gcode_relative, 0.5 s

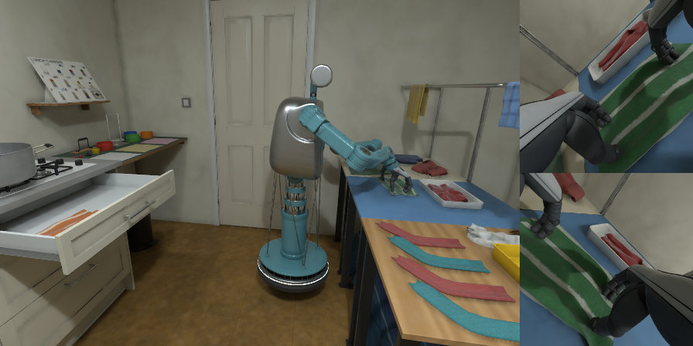R 559 -118 797, -2 0 -100, 100 4 -2, 44, tips 15 17 124, 21 76 126, 4 77 125. L 550 62 797, -2 0 -100, -100 -4 1, 45, tips 15 -17 124, 21 -76 125, 4 -77 125. Base. Camera 74 -1661 1322, -17 94 -29, 98 18 0

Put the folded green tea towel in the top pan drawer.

T1 G91 G1 X-0.3 Y0.2 Z-1.5 A0.0 B0.0 C0.0 S35.0
T1 M100 (thumb) -0.1 4.9 0.0
T1 M100 (index) 0.0 -5.5 -0.3
T1 M100 (middle) -0.1 -4.5 -0.3
T2 G91 G1 X0.4 Y-0.2 Z-1.5 A0.0 B0.0 C0.0 S35.3
T2 M100 (thumb) -0.2 -4.2 -0.1
T2 M100 (index) -0.2 4.9 -0.3
T2 M100 (middle) -0.1 5.9 -0.5
